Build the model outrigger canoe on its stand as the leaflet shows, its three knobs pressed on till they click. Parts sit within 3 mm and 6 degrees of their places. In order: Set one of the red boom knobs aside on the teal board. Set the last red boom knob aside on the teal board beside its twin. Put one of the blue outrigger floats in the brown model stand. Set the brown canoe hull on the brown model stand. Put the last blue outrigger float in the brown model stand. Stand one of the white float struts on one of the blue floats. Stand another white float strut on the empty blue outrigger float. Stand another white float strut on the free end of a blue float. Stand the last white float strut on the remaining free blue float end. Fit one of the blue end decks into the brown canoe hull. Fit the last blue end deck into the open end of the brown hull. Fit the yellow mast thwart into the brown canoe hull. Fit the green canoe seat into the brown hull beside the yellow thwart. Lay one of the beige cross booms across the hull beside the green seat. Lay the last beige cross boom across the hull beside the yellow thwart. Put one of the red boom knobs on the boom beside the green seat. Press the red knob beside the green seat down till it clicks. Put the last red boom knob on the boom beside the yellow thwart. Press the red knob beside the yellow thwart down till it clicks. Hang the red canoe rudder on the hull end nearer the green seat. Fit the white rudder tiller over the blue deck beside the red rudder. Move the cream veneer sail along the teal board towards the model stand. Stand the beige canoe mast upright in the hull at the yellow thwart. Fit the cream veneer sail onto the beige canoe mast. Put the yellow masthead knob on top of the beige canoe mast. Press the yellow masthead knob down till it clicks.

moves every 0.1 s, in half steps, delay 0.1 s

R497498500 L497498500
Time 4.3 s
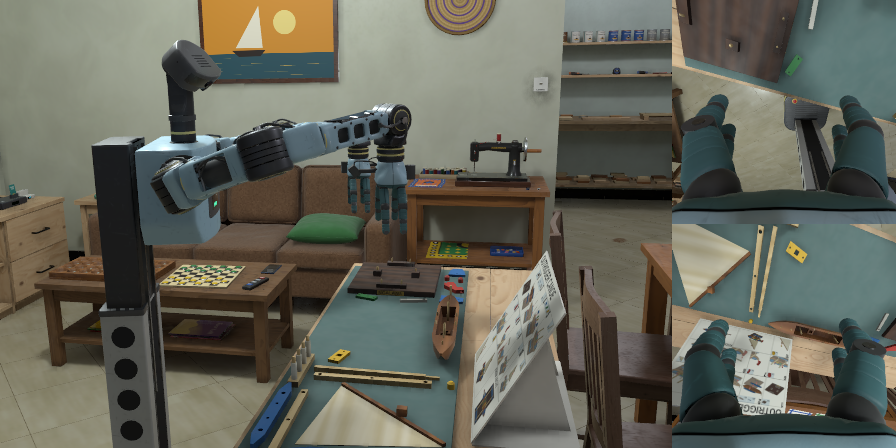C514 R532588621500600500494500600112t519434631i519566631m481566631r481434631e468545580 L519603740500600500506500400112t519566631i519434631m481434631r481566631e458559786

B502503498
B506511493
B512523485
B517534478
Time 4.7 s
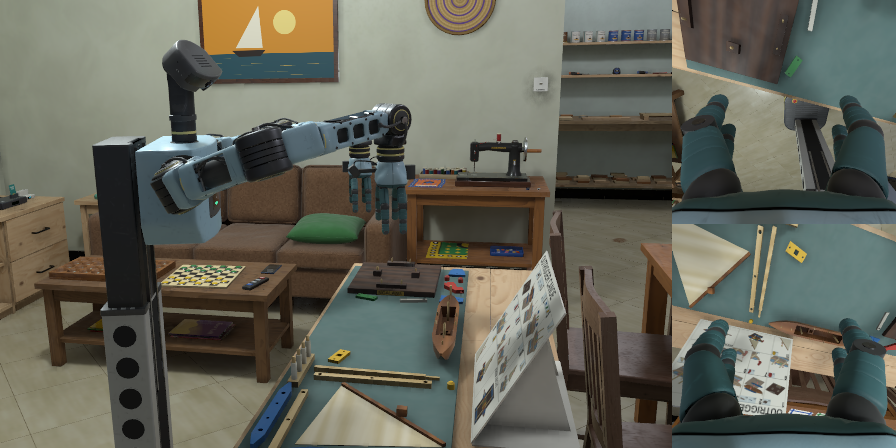C514 R532588621500600500496500600112t519434631i519566631m481566631r481434631e468545581 L521602740500600500504500400112t519566631i519434631m481434631r481566631e460559788

B522543472
B527550468
B530554464
R499500498 B531556462
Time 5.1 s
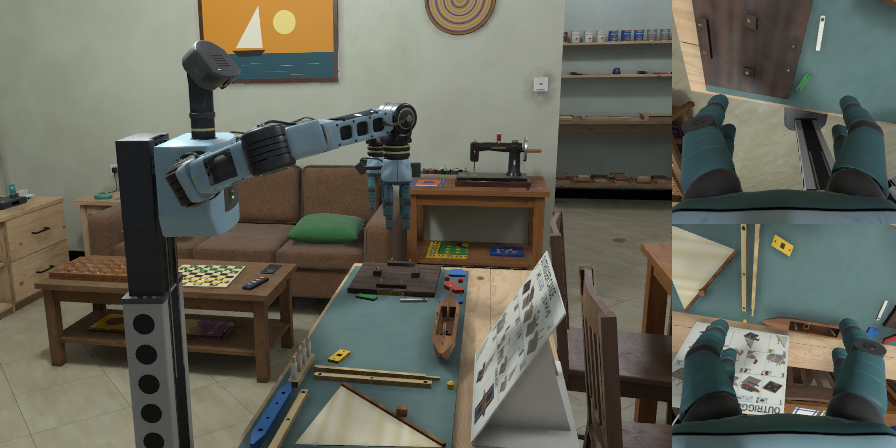C514 R537588630500600500505500600112t519434631i519566631m481566631r481434631e469545594 L536603750500600500496500400112t519566631i519434631m481434631r481566631e477560800

B530556463
B529554465
B526549468
B522541472
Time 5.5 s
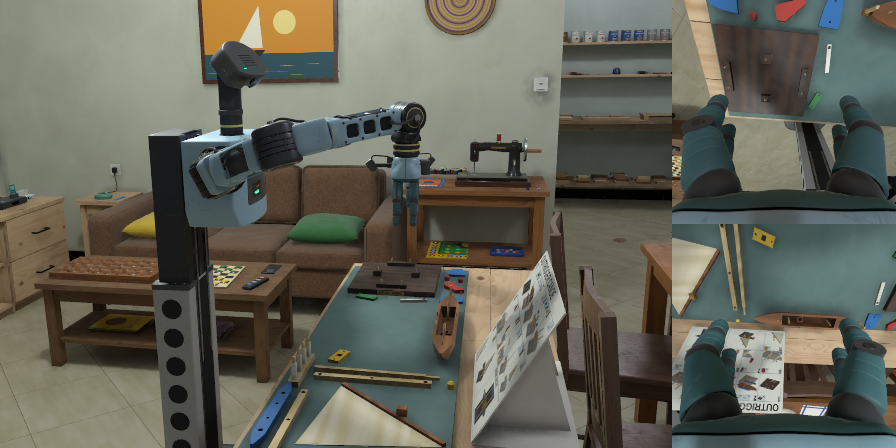C514 R543588639500600500515500599112t519434631i519566631m481566631r481434631e471545610 L555603759500600500485500401112t519566631i519434631m481434631r481566631e502559815

B517532478
B512522485
B505511493
hold
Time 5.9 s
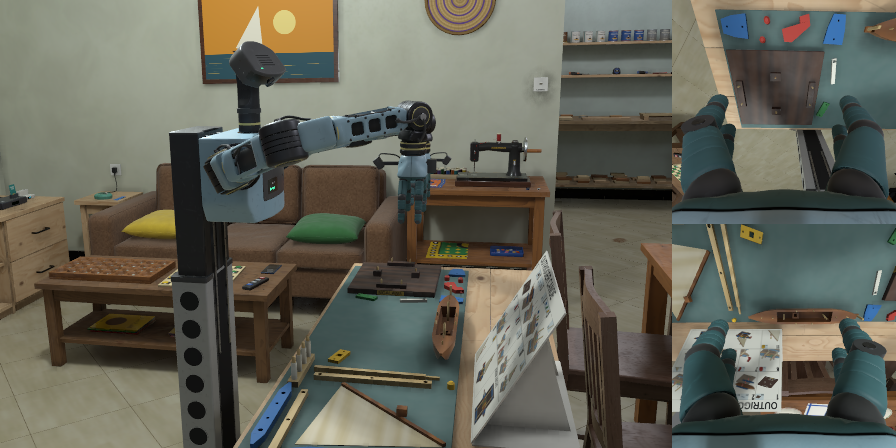C514 R547588644500600500521500598112t519434631i519566631m481566631r481434631e473545620 L566603762500600500479500402112t519566631i519434631m481434631r481566631e519559822

hold
hold
L501502502
hold
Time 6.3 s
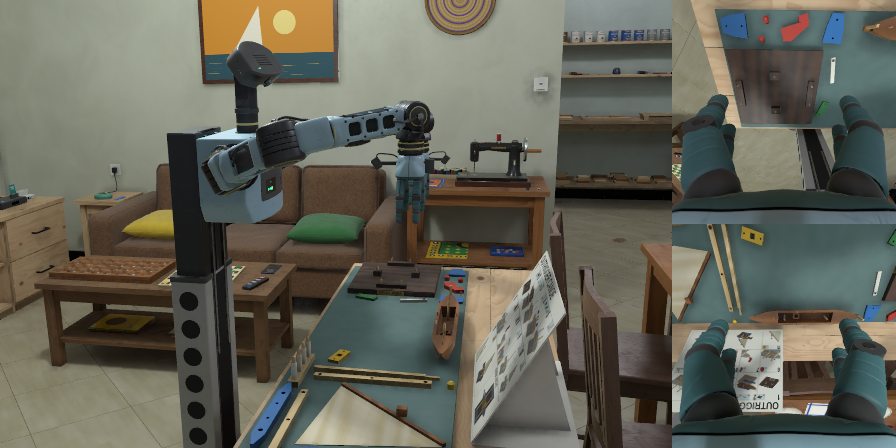C514 R545588643500600500521500598112t519434631i519566631m481566631r481434631e473545620 L564602762500600500479500402112t519566631i519434631m481434631r481566631e519559822

hold
hold
hold
hold
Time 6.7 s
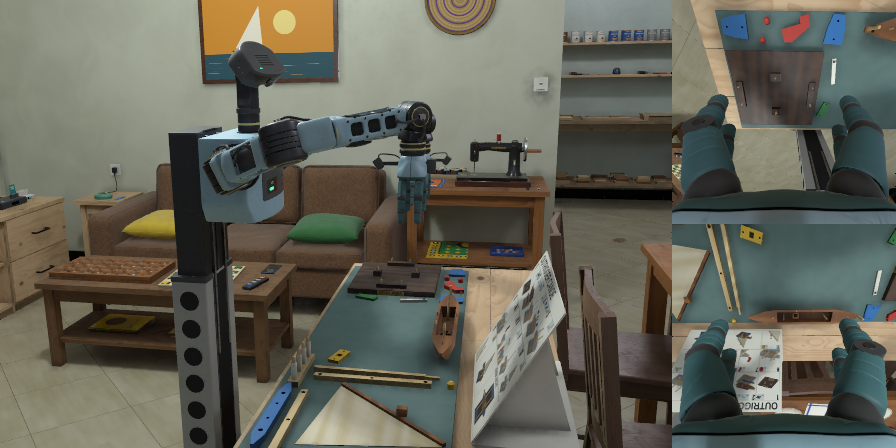C514 R546588644500600500521500598112t519434631i519566631m481566631r481434631e473545621 L565603762500600500479500402112t519566631i519434631m481434631r481566631e519559822

hold
hold
hold
R497504500 L497504500
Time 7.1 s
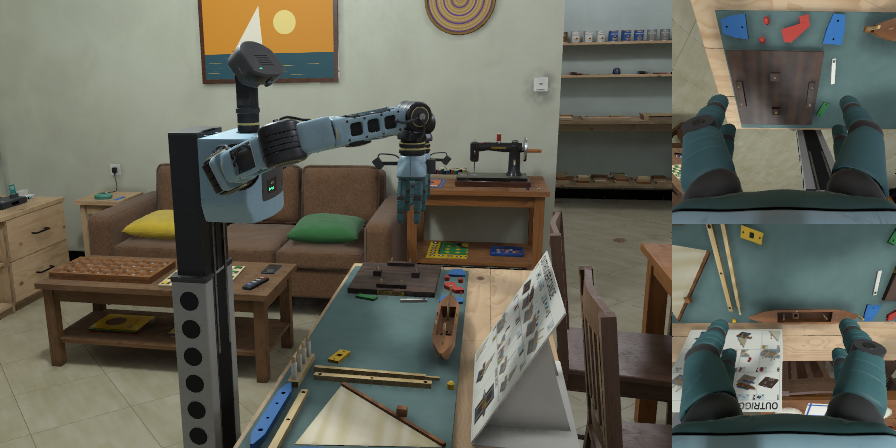C514 R546588643500600500521500598112t519434631i519566631m481566631r481434631e473545621 L565603762500600500479500402112t519566631i519434631m481434631r481566631e519559822

R496514501e504516502 L497514500e502516496
R497530500e504532502 L497530500e502532496
R498546501e504546502 L498546501e502546499
R498556501e504552502 L498556501e502552499
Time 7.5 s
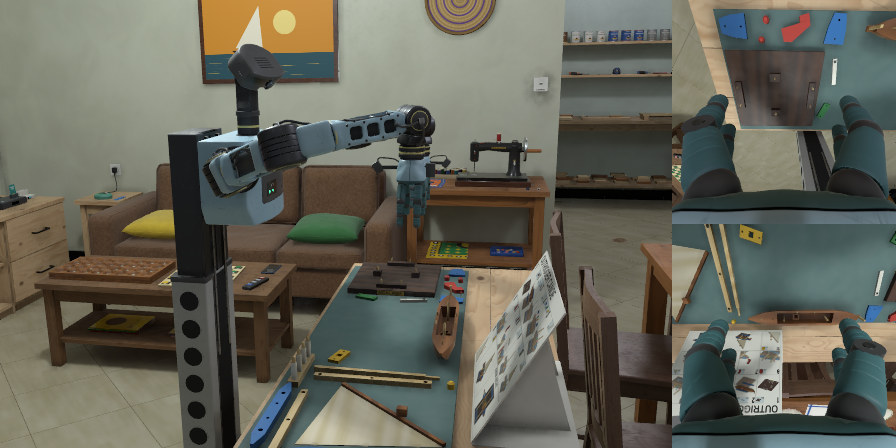C514 R546592643500600500521500598112t519434631i519566631m481566631r481434631e473547620 L565606762500600500479500402112t519566631i519434631m481434631r481566631e519561822

R498558501e503556500 L498558501e502554499
R496556501e503554500 L496556501e502554499
R496550501e503550503 L496550501e502552499
R497552500e503552503 L497552500e500554497
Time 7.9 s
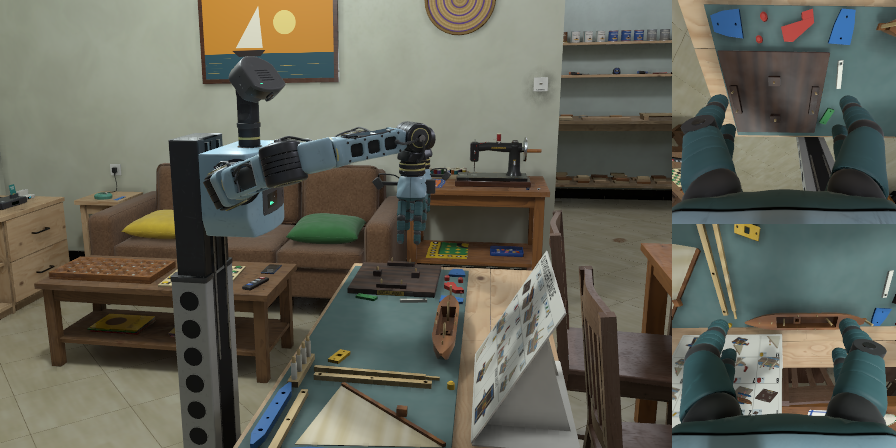C514 R546601643500600500521500598112t519434631i519566631m481566631r481434631e473556620 L565616762500600500479500402112t519566631i519434631m481434631r481566631e519570823

R497552500e504556505 L497552500e502554496
R497554500e504558502 L498554501e502558496
R498554501e504556502 L498554501e502556496
R498552501e504554502 L498552501e503554497
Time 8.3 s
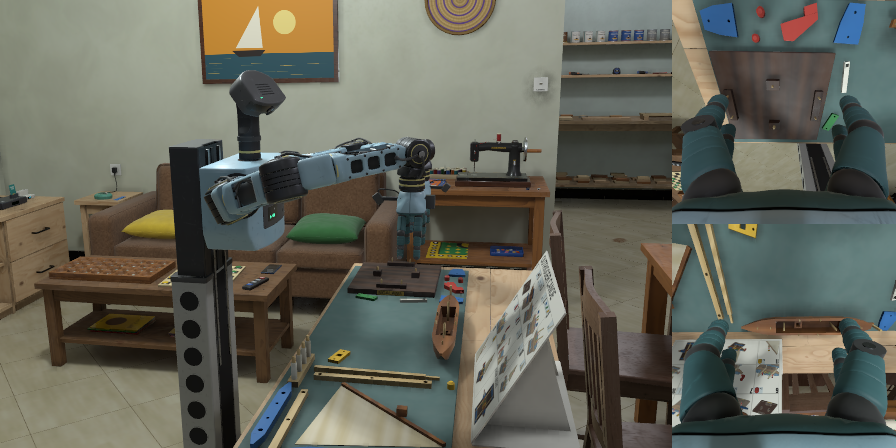C514 R546610643500600500521500598112t519434631i519566631m481566631r481434631e473564620 L565624762500600500479500402112t519566631i519434631m481434631r481566631e519579822

R498548501e504550502 L497548500e502550496
R497544500e503548503 L497544500e502548496
R497538500e504548505 L497540500e502548496
R497528500e504538505 L498528501e502538496
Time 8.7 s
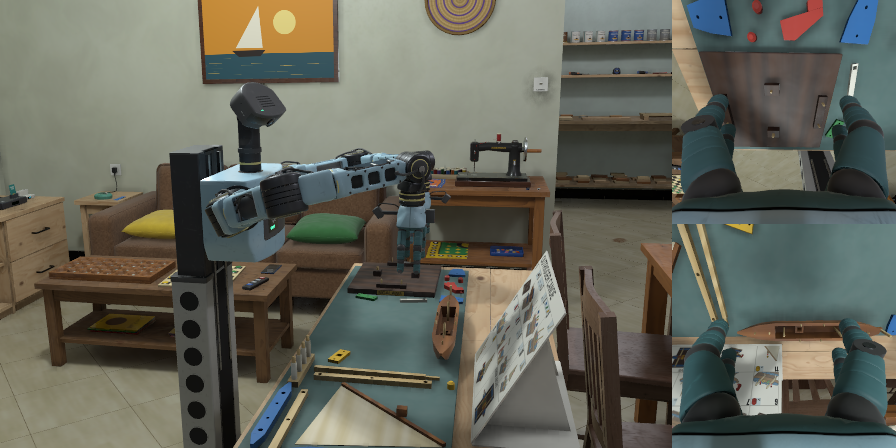C514 R546618643500600500521500598112t519434631i519566631m481566631r481434631e473573620 L565633762500600500479500402112t519566631i519434631m481434631r481566631e519587822

hold
hold
hold
hold
R474504480500510500500t500511500i500490500m500490500r500510500 L507506502500494500500t500489500i500511500m500511500r500489500
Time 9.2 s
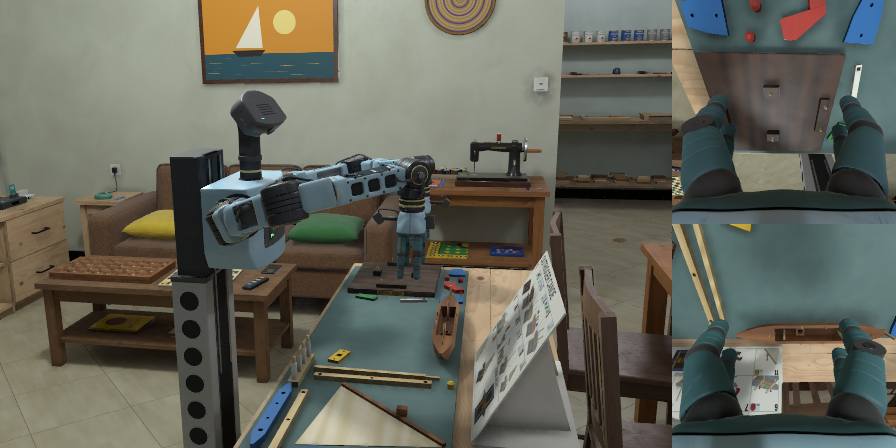C514 R546621643500600500521500598112t519434631i519566631m481566631r481434631e473577621 L565635762500600500479500402112t519566631i519434631m481434631r481566631e519592822

R448510458500522500500t500512500i500488500m500488500r500512500 L517512502500486500500t500488500i500512500m500512500r500488500
R414516428500542500500t500511500i500489500m500489500r500511500 L527518501500478500500t500489500i500511500m500511500r500489500
R389520407500558500500t500510499i500490499m500490499r500510499 L531522500500470500500t500489499i500510499m500510499r500489499
R376524397500572500500t500511500i500489500m500489500r500511500 L535524502500464500500t500489500i500511500m500511500r500489500
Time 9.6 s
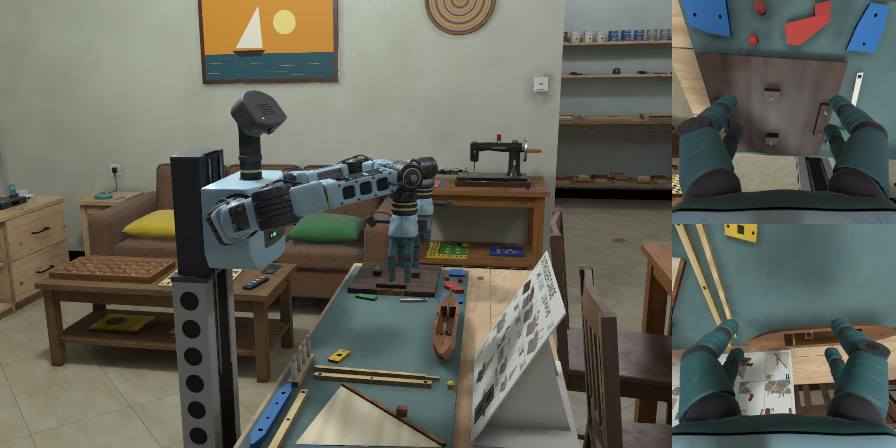C514 R540622638500600500531500595094t519446631i519555632m481555632r481445632e467579615 L568637762500600500485500401094t519555631i519445631m481445631r481556631e520592821

R373524394500582500500t500511500i500489500m500489500r500511500 L537524504502458499500t500488500i500511500m500511500r500489500
R377524399501588502500t500512500i500489500m500488500r500511500 L538524505500456497500t500488500i500512500m500512500r500488500
R381524401501590502500t500512500i500489500m500489500r500511500 L537524504500454497500t500488500i500511500m500511500r500488500
R383522404500590503500t500511500i500489500m500489500r500511500 L535524505499454498500t500488500i500511500m500511500r500488500
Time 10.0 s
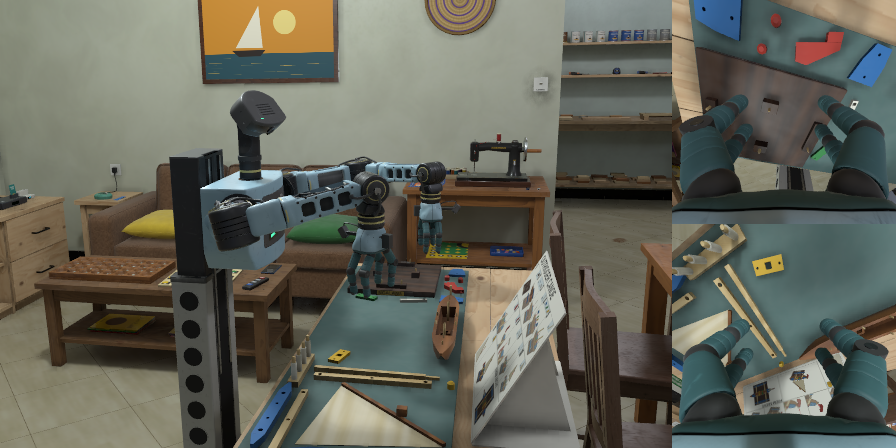C514 R519626621501600500568499573069t519458631i519544631m481544631r481456631e445587606 L574641762499600500507500400069t519541631i519456631m481456631r481544631e522594818

R382522402500590503500t500510500i500488500m500489500r500511500 L534522504500454500500t500488500i500512500m500512500r500488500
R381522401500590503500t500505500i500490500m500494500r500510500 L532520505502454499500t500488500i500512500m500512500r500488500
R377522399500588503500t500504500i500495500m500495500r500505500e402566513 L534520504502454499500t500495500i500512500m500512500r500488500
R382522402500580503500t500503499i500496499m500496499r500504499e414566518 L534520504500454497500t500495500i500505500m500505500r500494500
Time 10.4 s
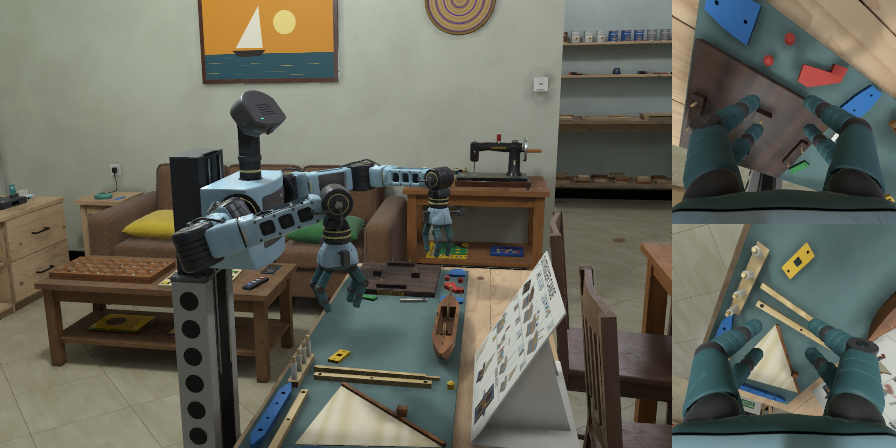C514 R501630605501600500595499531044t519471631i519531631m481532631r481468631e427598605 L580645763499600500533500406041t519527631i519469631m481469631r481530631e523595814

R389522410500568503500t500510498i500488497m500486497r500512497e427558521 L534522504499454498500t500497500i500506500m500506500r500494500
R408518425500552503500t500503499i500495499m500495499r500505499e437534520 L532522505499454498500t500496499i500505499m500505499r500495499
R422516439500538503500t500498500i500501500m500500501r500499500e450514518 L532522505500458500500t500490497i500516495m500516495r500485495
R443510456498526501500t500495501m500504501r500496501e466500512 L531520506502460499500t500499500i500502500m500502500r500499500
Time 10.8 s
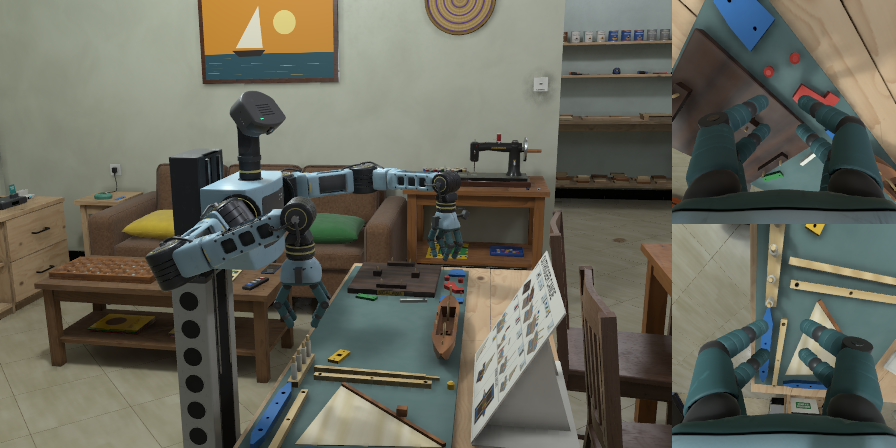C514 R482633590501600501600499490029t519477630i519523630m481523630r481477630e413607608 L586648763500600500556500417028t519521631i519477631m481477631r481522631e525597810

R460506470498516501500i500504501e478494508 L529520504502464499500t500502501
L529518504500468497500
Rm500501500 L528518506500472497500
L525518505499476498500
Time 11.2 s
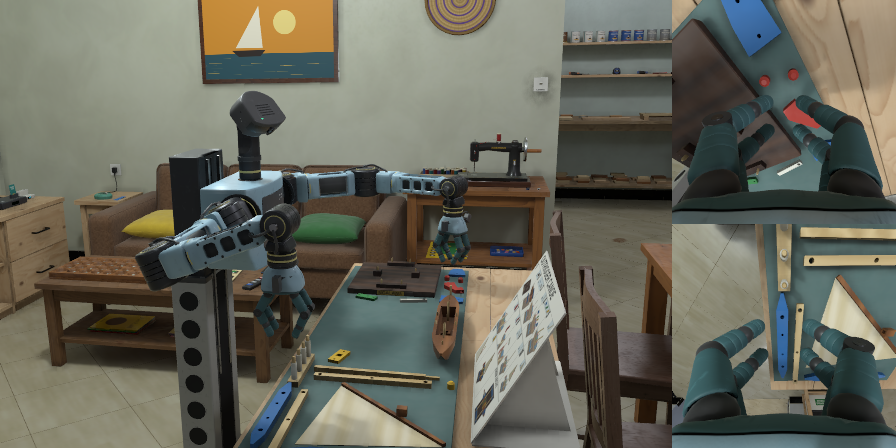C514 R475635584501600500598499479038t519473631i519527631m481527631r481473631e408607610 L591652763500600500573500432024t519520631i519480631m481480631r481519631e527598805

Rr500499500 L521520504500480500500
L514520501500484500500
L507520502
L503516503
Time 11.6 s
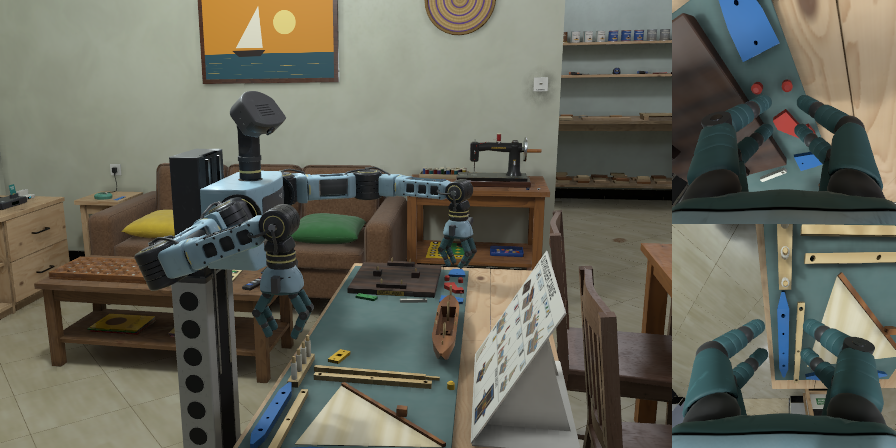C514 R475635584500600500598500479039t519473631i519528631m481527631r481473631e408607610 L595655764499600500581500441025t519521631i519479631m481479631r481520631e528600800

L500512503
hold
R498498501
hold
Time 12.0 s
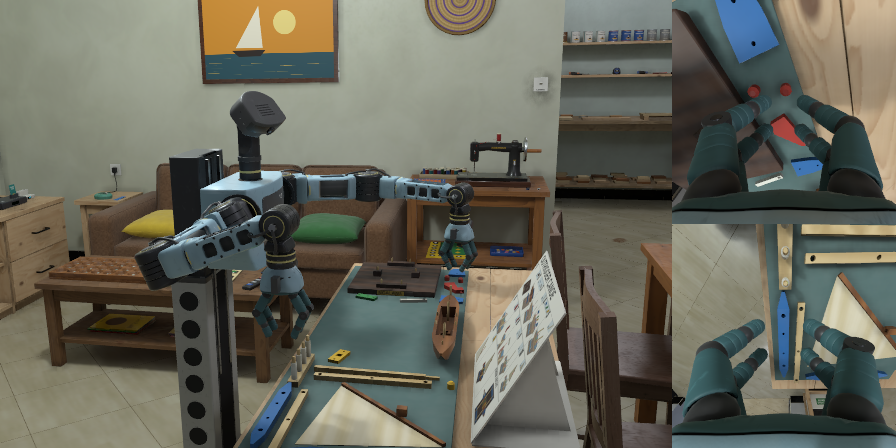C514 R475635584500600500598500479039t519473631i519528631m481527631r481473631e408607610 L596657764500600500582500443025t519521631i519479631m481479631r481520631e528601799

hold
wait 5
R498496504 L497498505
R497496505
hold
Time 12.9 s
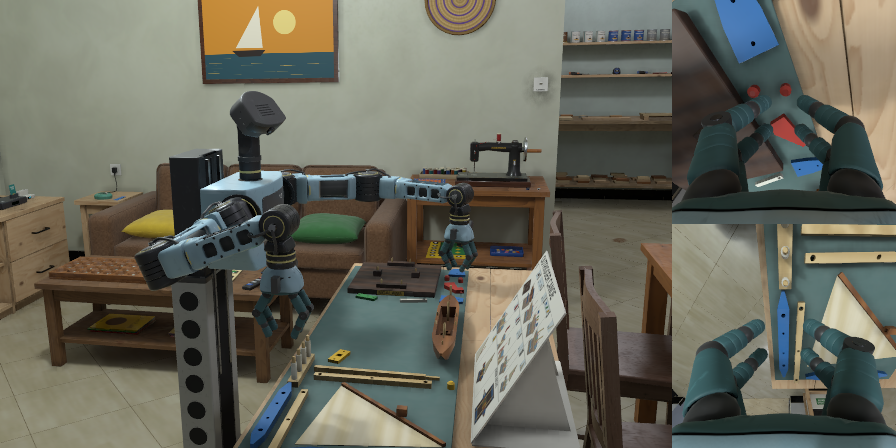C514 R475635584500600500598500479039t519473631i519528631m481527631r481472631e408607610 L596657764500600500582500443025t519521631i519479631m481479631r481520631e528601799

hold
hold
R498498501 L494520499
L493540498
L493552498
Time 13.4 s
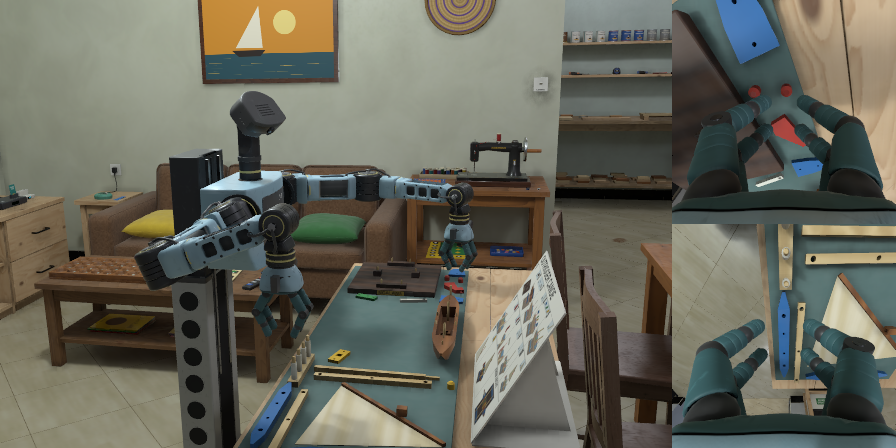C514 R474635584500600500598500479039t519473631i519528631m481527631r481472631e407607610 L595658764500600500582500443025t519521631i519479631m481479631r481520631e528601800

L496550501
L497540503499498498500
L497528503
hold
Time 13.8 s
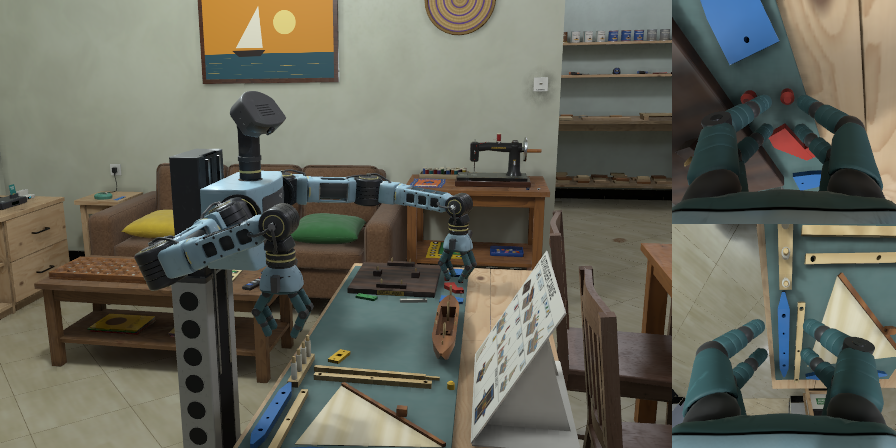C514 R474635584500600500598500479039t519473631i519528631m481527631r481472631e407607610 L595666763500600500582500443025t519521631i519479631m481479631r481520631e528604800

hold
hold
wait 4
L498500501t500495500i500505500m500505500r500495500
L500500500
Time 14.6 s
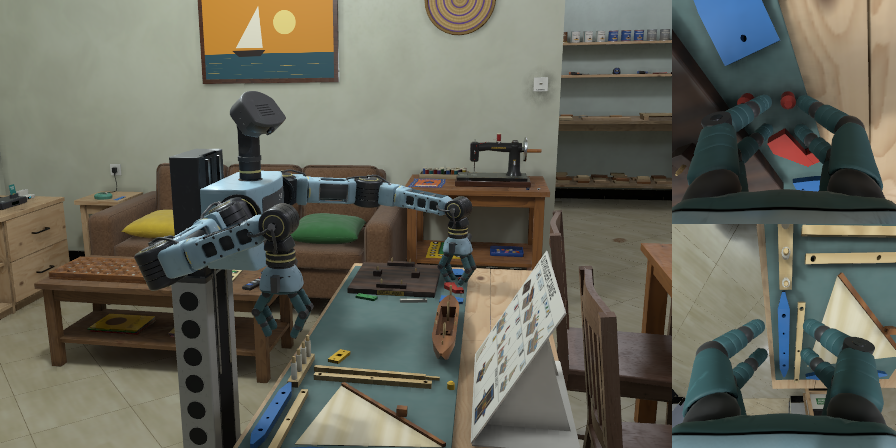C514 R474635584500600500598500479039t519473631i519528631m481527631r481472631e407607610 L595668763500600500582500443025t519521631i519479631m481479631r481520631e527605800

Lt500495500i500505500m500505500r500495500
Lt500497500
Lt500496499i500506498m500506498r500494498
Lt500497500i500503500m500503500r500497500
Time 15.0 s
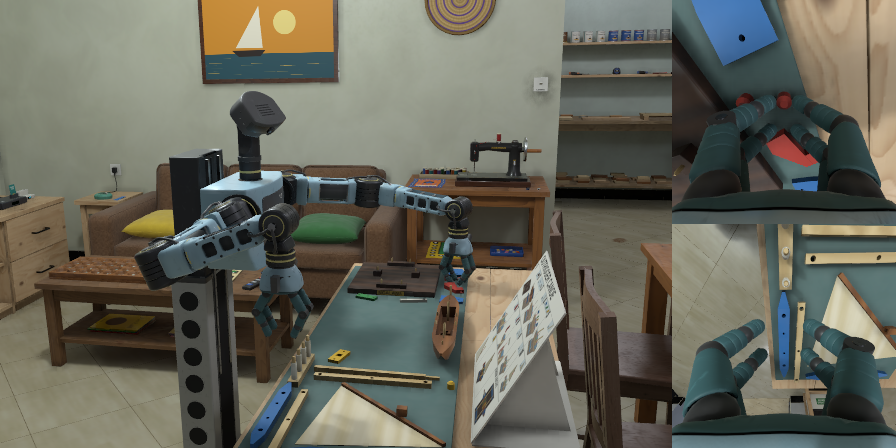C514 R474635584500600500598500479039t519473631i519528631m481527631r481472631e407607610 L595668763500600500583500444015t519516631i519484631m481484631r481516631e528605800

Lt500496499i500506498m500506498r500494498
L498496501t500492497i500512495m500510496r500490496
L497478503t500490496i500517493m500514494r500486494
L496458498i500515493m500510495r500490495
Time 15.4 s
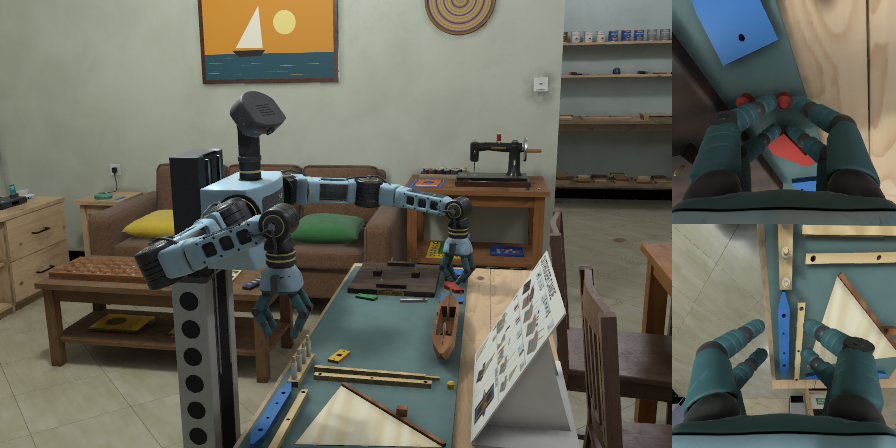C514 R474635584500600500598500479039t519473631i519528631m481527631r481472631e407607610 L595668763500600500582500443012t519514631i519486631m481490629r481510629e528605799

L485444484t500490496i500516494m500508497r500492497
L471442461i500515494m500507497r500493497
L445460423t500491496r500494497
L423480390t500491497i500514495m500506498
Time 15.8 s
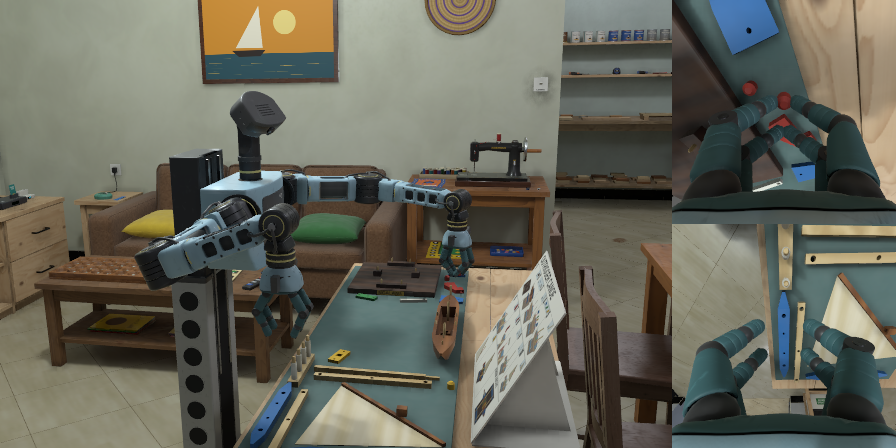C514 R474635584500600500598500479039t519473631i519528631m481527631r481472631e407607610 L593660761500600500583500444011t519513631i519486631m481494628r481506628e527602801

L407496367t500492497i500513495m500505498r500495498e506494472
L400502357e509494457
L397504354
L394506354t500493497i500513495m500504498r500496498
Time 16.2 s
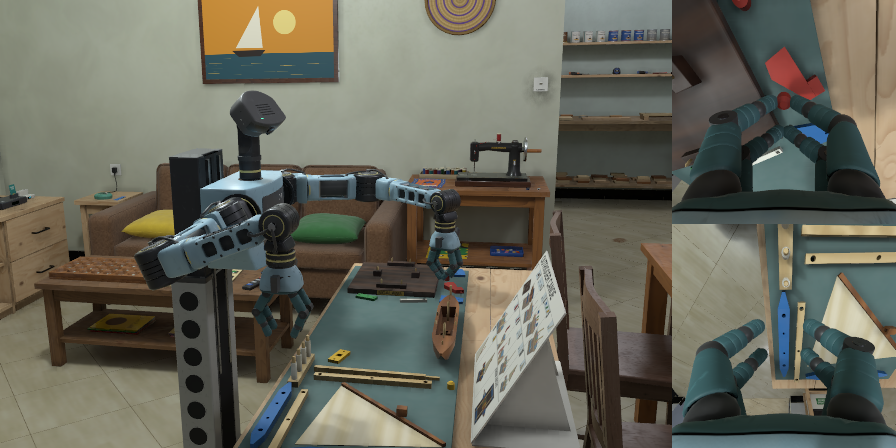C514 R474635584500600500598500479039t519473631i519528631m481527631r481472631e407607610 L580658741501600500583499444011t519513631i519486631m481494629r481506628e528600798

L396506353i500512495
L398506356
L402504360
L408504371t500492497i500514494m500506497r500494497
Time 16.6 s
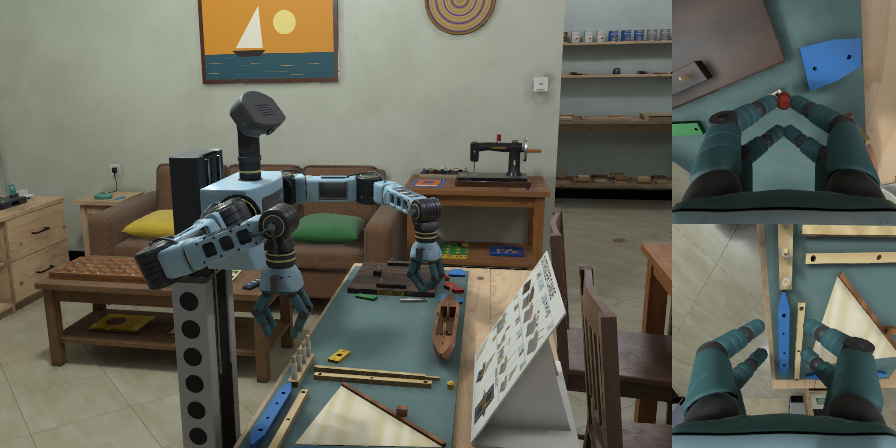C514 R474635584500600500598500479039t519473631i519528631m481527631r481472631e407607610 L563659717501600500583500443011t519513630i519486631m481494628r481506628e529601786

L422512391t500491497i500515494
L439520415m500507497r500493497
L461528449
L480528475
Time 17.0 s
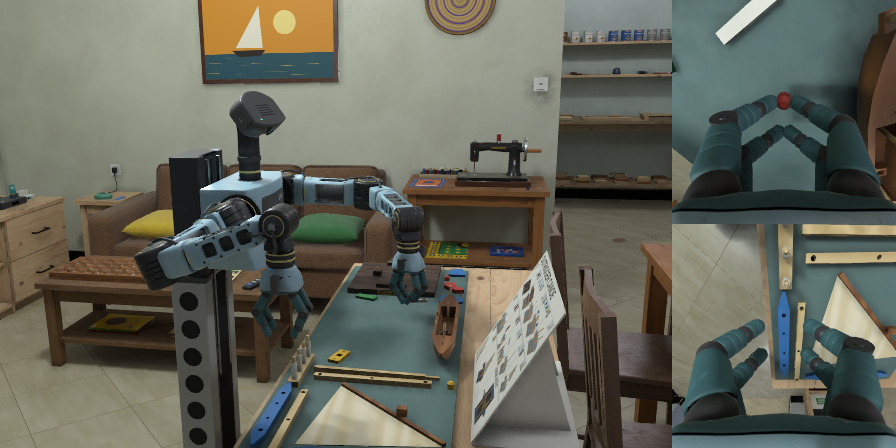C514 R474635584500600500598500479039t519473631i519528631m481527631r481472631e407607610 L549661698500600500583500444011t518513631i519486631m481494628r481506628e526602771

L492520493i500514494m500506497r500494497
Lt500492497i500513495m500505498r500495498
hold
Lt500493497i500512495m500504498r500496498
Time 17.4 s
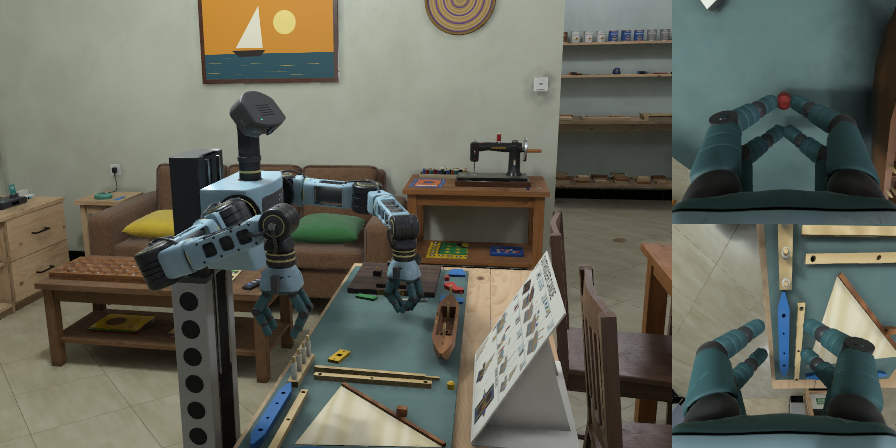C514 R474635584500600500598500479039t519473631i519528631m481527631r481472631e408607610 L547665694500600500583500444011t518513631i519486631m481494628r481506628e526604768

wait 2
Li500513495
Lt500491497i500514494m500506497r500494497
Li500515494m500507497r500493497
hold
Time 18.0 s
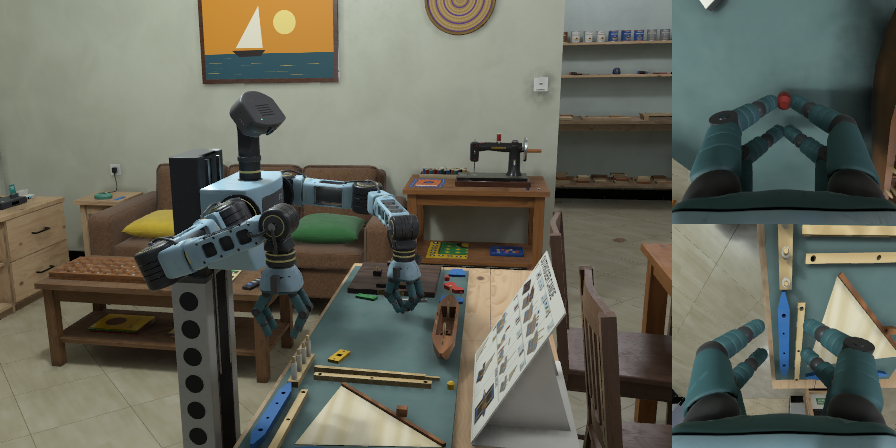C514 R474635584500600500598500479039t519473631i519528631m481527631r481472631e407607610 L547665694500600500582500443011t518513630i519486631m481494628r481506628e526604768

hold
L500502503i500514494m500506497r500494497
L500506503501500502500
L500510503t500492497i500513495m500505498r500495498
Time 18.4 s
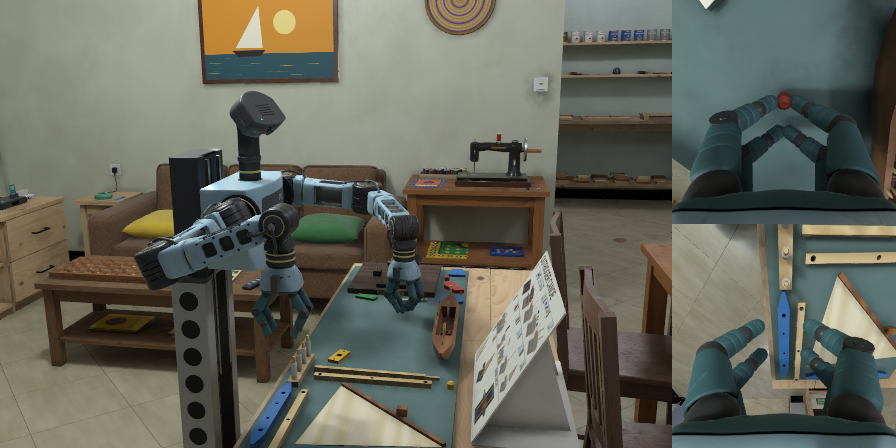C514 R474635584500600500598500479039t519473631i519528631m481527631r481472631e407607610 L547665694500600500582500443011t518513631i519486631m481494628r481506628e526604768

L500510503500500503500t500493497m500504498r500496498
L500510503500500503500i500512495
L500510503
L500510503500500503500
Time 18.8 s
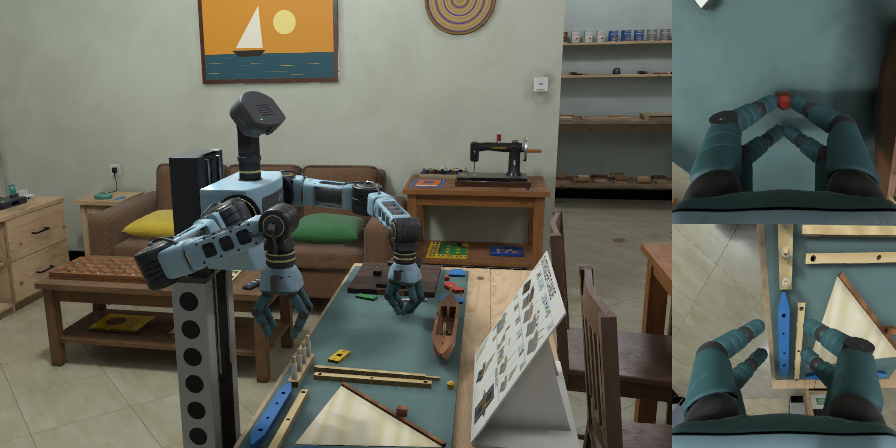C514 R474635584500600500598500479039t519473631i519528631m481527631r481472631e407607610 L547667694499600500582501443011t518513631i519486631m481494628r481506628e525605768

Lt500491497i500515494m500506497r500493497
Lm500507497
hold
hold
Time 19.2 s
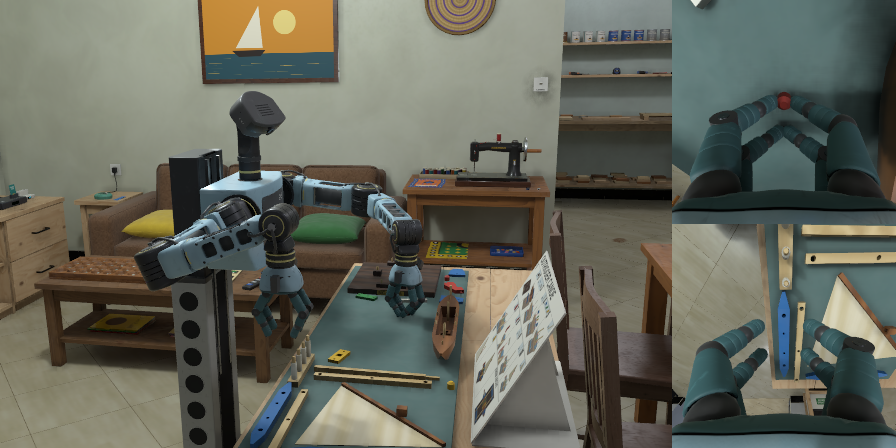C514 R474635584500600500598500479039t519473631i519528631m481527631r481472631e407607610 L547668695497600500582502443012t518514630i519486631m481493628r481507628e525605767

Lt500495498i500508497m500503498r500497498
Lt500500499i500499500m500499500r500500499
Lt500502500i500498500m500498500r500502500
Lt500504500i500496500m500496500r500504500
Lt500507500i500494500m500491501r500509501
Lt500507501i500494500m500490502r500510502
Lt500504500i500496500m500490502r500510502
Lr500507502
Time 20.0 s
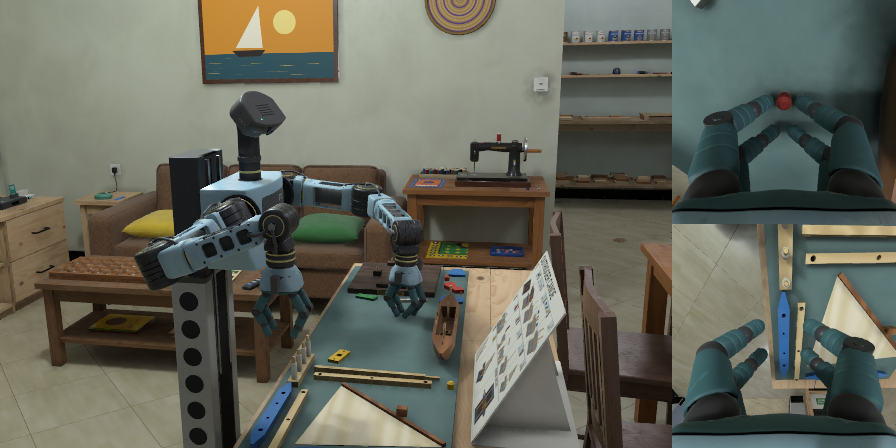C514 R474635584500600500598500479039t519473631i519528631m481527631r481472631e408607610 L547668694497600500582502443024t518520631i519480631m481486629r481514629e525606767

Lm500496501
hold
hold
L499470506500498500500m500499500
L505446516500494500500t500500501r500501500
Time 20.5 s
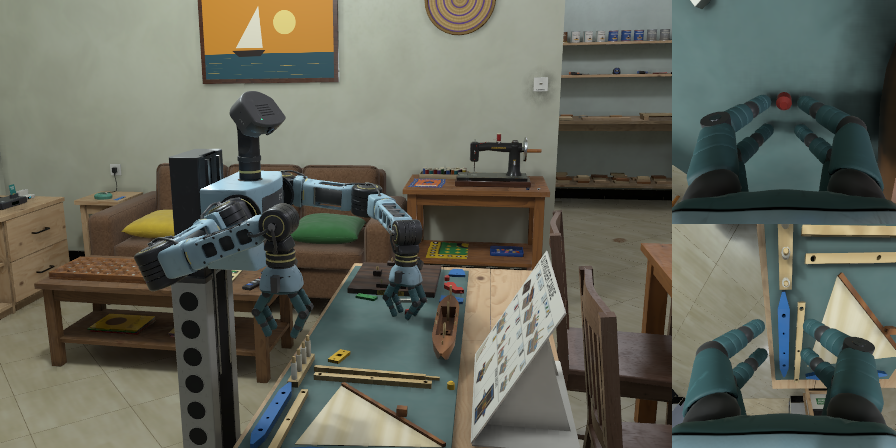C514 R474635584500600500598500479039t519473631i519528631m481527631r481472631e407607610 L547668694497600500582502443027t518521631i519479631m481480631r481520631e525605767

L527442553500478500500
L549458592500458500500
L567474621502440499500
L574484633502428499500
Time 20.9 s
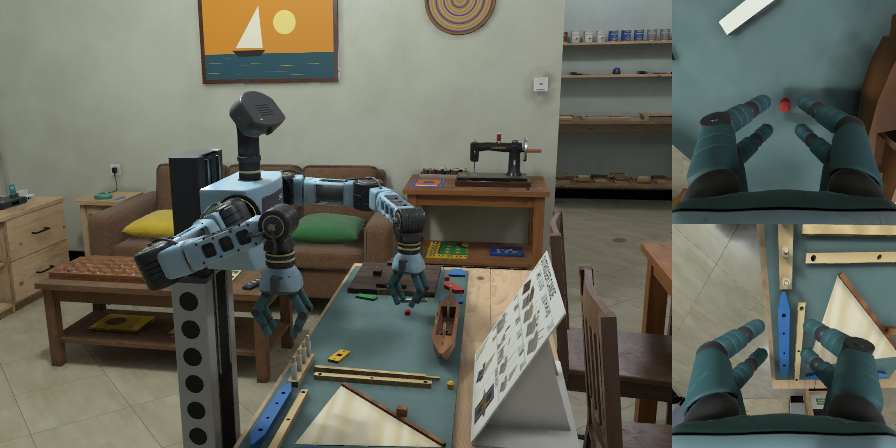C514 R474635584500600500598500479039t519473631i519528631m481527631r481472631e407607610 L551661701498600500588502452027t518521631i519479631m481479631r481521631e527602774

L573486631502422499500
L569488627502418499500
L565488622502418499500
L567488621503416500500
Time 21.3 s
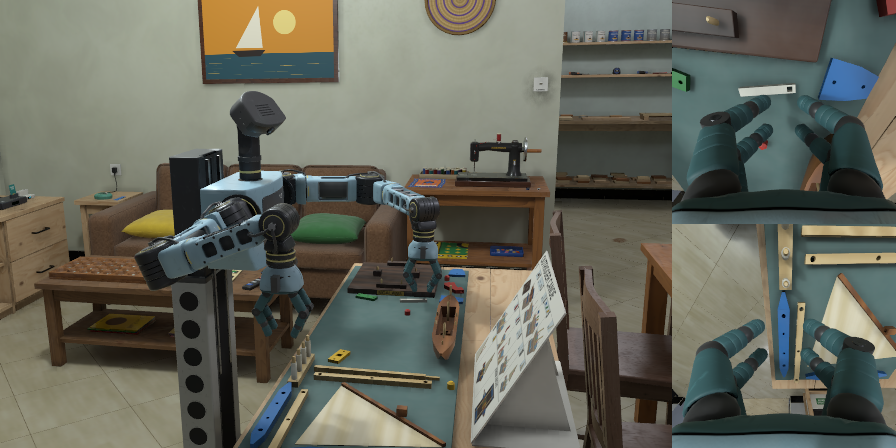C514 R474635584500600500598500479039t519473631i519528631m481527631r481472631e407607610 L564658722498600499600501493027t518521631i519479631m481479631r481521631e529600790

L567488621503416500500
L567488621502416499500
L568488625502418499500
L569488627502422499500
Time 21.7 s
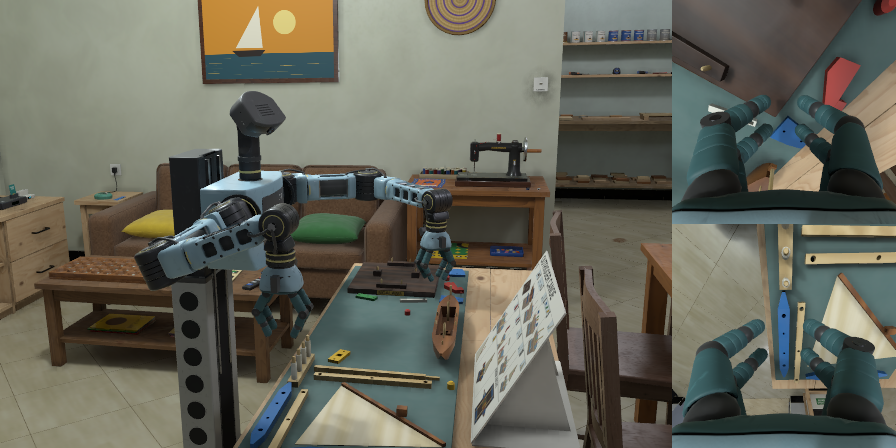C514 R474635584500600500598500479039t519473631i519528631m481527631r481472631e407607610 L575656741499600499592501540027t518521631i519479631m481479631r481521631e527600801

L565488622502432499500
L559490611502444499500
L549496592502458499500
L537502571502470499500
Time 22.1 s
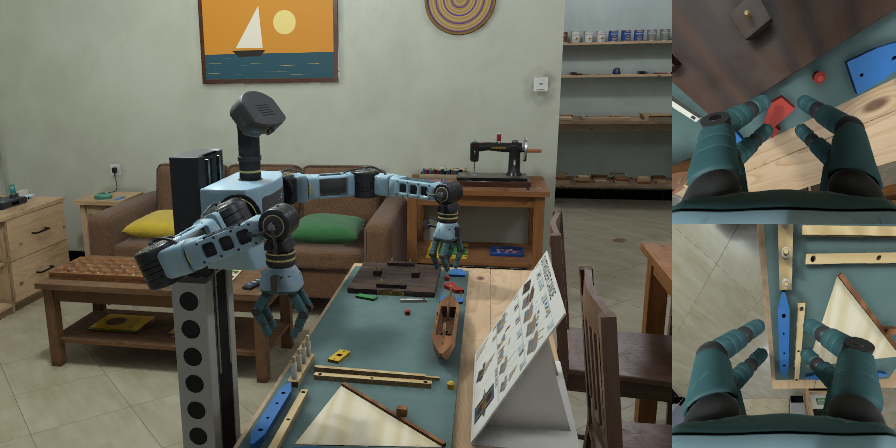C514 R474635584500600500598500479039t519473631i519528631m481527631r481472631e407607610 L587655761499600499568501573027t518521631i519479631m481479631r481521631e526599807

L524510545502482499500
L512514524500490497500
L503512510
L499508506
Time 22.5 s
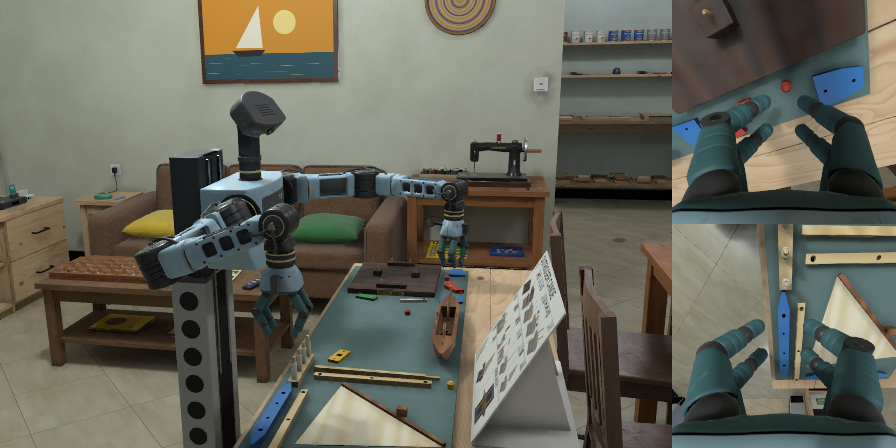C514 R474635584500600500598500479039t519473631i519528631m481527631r481472631e407607610 L592656769499600500558501582027t518521631i519479631m481479631r481521631e526600808

hold
hold
hold
L498520501
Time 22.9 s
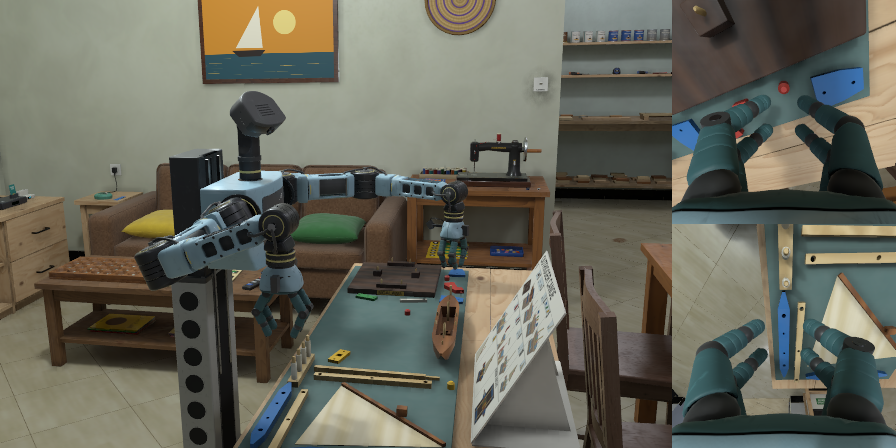C514 R474635584500600500598500479039t519473631i519528631m481527631r481472631e407607610 L593657770500600500557500582027t518521631i519479631m481479631r481521631e526600808

L498540501
L498554501501500502500
L498554501
L498542501
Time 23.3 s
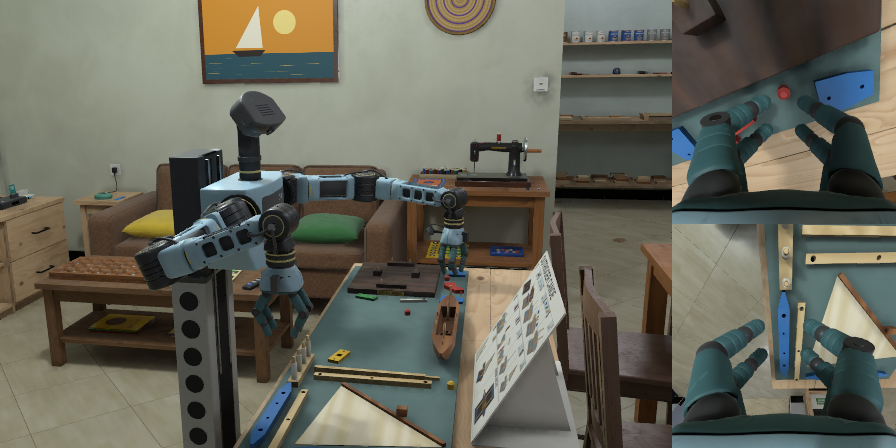C514 R474635584500600500598500479039t519473631i519528631m481527631r481472631e407607610 L593663770500600500557500582027t518521631i519479631m481479631r481521631e526602808

L498528501
L498514501
L498506501
hold
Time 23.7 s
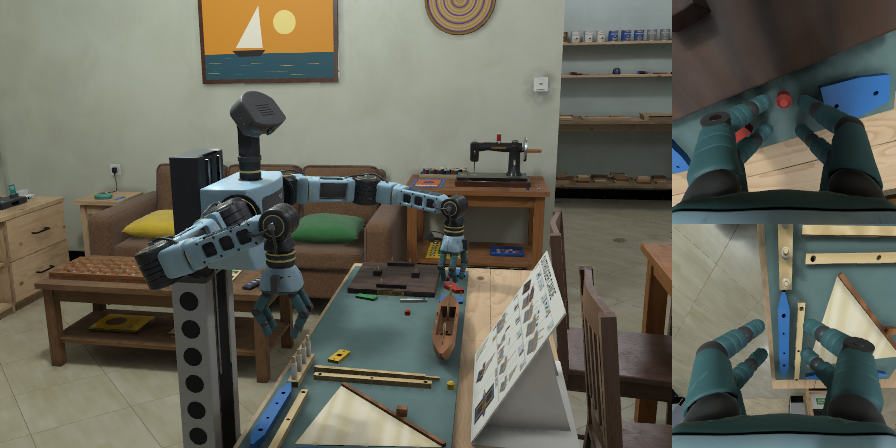C514 R474635584500600500598500479039t519473631i519528631m481527631r481472631e407607610 L593668770499600500557500582027t518521631i519479631m481479631r481521631e526605807

hold
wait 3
Lt500494500i500505500m500504500r500495500
L497498503
Lt500494499i500505500m500504500
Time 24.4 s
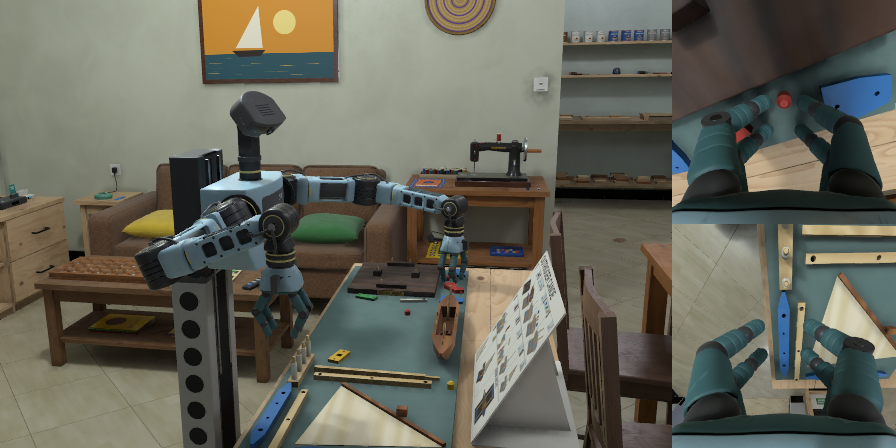C514 R474635584500600500598500479039t519473631i519528631m481527631r481472631e407607610 L593668770500600500557500582022t518519632i519480631m481481631r481519631e526605807

Lt500495499i500505500m500504500r500495500
Lt500497500i500505500m500504500r500496500
Lt501500500i500501500m500501500r500499500
Lt500496498i500507497m500505498r500495498
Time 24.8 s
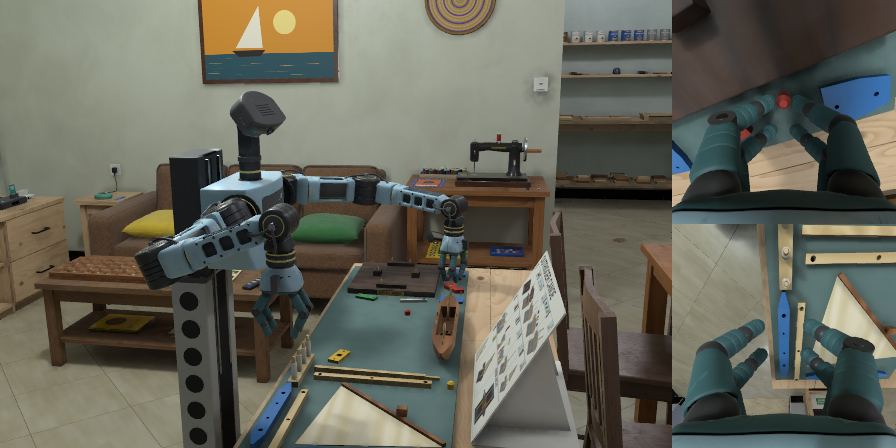C514 R474635584500600500598500479039t519473631i519528631m481527631r481472631e407607610 L593668770500600500557500582013t518514631i519485632m481485631r481514631e526605807

Lt500492496i500512494m500510495r500489495
Lt500489496i500516493m500514494r500486494
Lt500491496
Lt500490496
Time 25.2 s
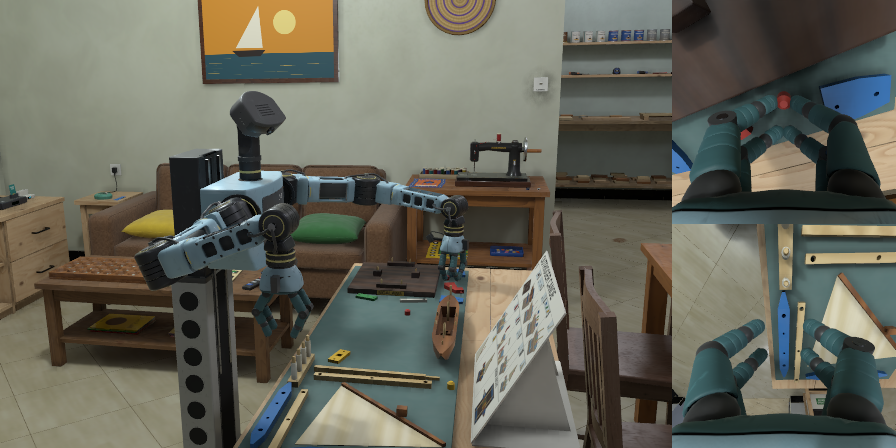C514 R474635584500600500598500479039t519473631i519528631m481527631r481472631e407607610 L593668770500600500557500582010t519513630i519486630m481493627r481506627e526605807

hold
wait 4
L498488501
L497470503
L491450495
